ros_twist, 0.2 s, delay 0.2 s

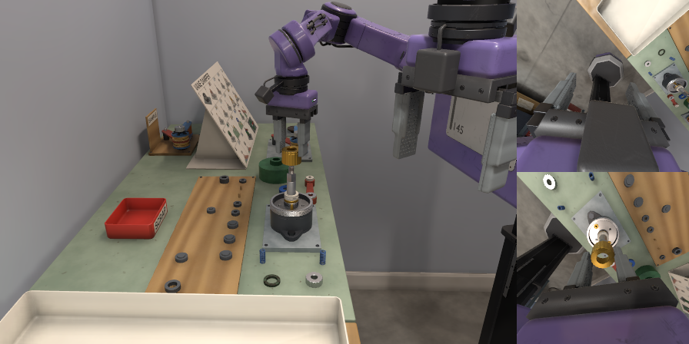R 442 -154 192, 0 0 -100, 80 -61 0, 41. L 374 282 333, 0 0 -100, 38 -92 0, 94. Base. Camera 616 648 500, -11 -91 -41, -99 14 -3

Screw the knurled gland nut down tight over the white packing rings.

right_twist: {linear: {x: 0.001, y: 0.000, z: -0.087}, angular: {x: 0.00, y: 0.00, z: 0.00}}
right_gripper: {position: 0.031}
left_twist: {linear: {x: 0.000, y: 0.000, z: 0.000}, angular: {x: 0.00, y: 0.00, z: 0.00}}
left_gripper: {position: 0.094}
cmd_vel: {linear: {x: 0.000, y: 0.000}, angular: {z: 0.00}}
